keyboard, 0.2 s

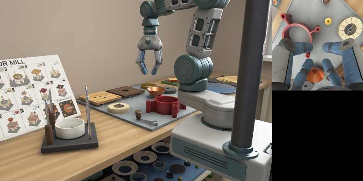R 61 198 1104, 0 100 -1, -59 0 81, 36, tips 0 -28 158, 28 0 157, 0 28 158, -27 0 157. Base. Camera 397, 0 26 97, 100 0 0

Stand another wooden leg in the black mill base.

> d36 f7 w29 e3
